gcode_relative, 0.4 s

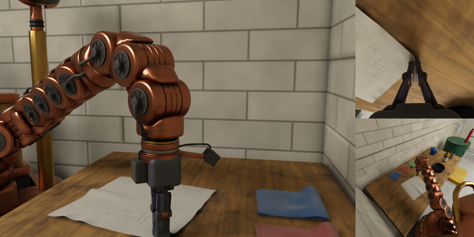R 643 240 23, 0 0 -100, 98 -20 0, 2. Camera 1121 -24 297, -84 52 -15, 53 85 0

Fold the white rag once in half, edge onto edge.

G91 G1 X-3.2 Y-1.1 Z12.5 A0.0 B0.0 C0.0 S0.0
